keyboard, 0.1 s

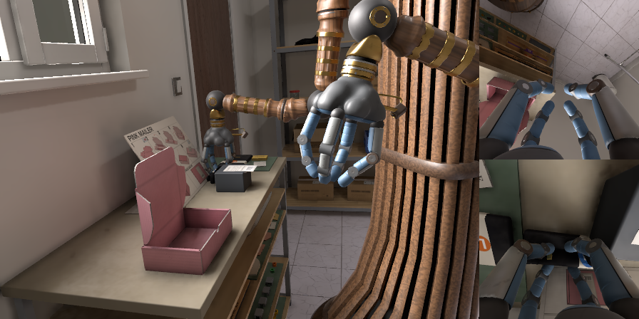R -113 416 1470, -3 100 0, -80 -3 -60, 48, tips 0 -27 179, 30 -2 180, 0 41 179, -30 0 180. L 155 214 667, -30 95 -9, 83 22 -51, 36, tips 0 28 179, 28 0 179, 0 -28 178, -28 0 179. Base. Camera 454, -2 25 97, 100 8 0

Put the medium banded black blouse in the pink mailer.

R> x5 thumb 0 -2 -1 index 0 0 -2 middle 0 -5 -2 ring 1 0 -2
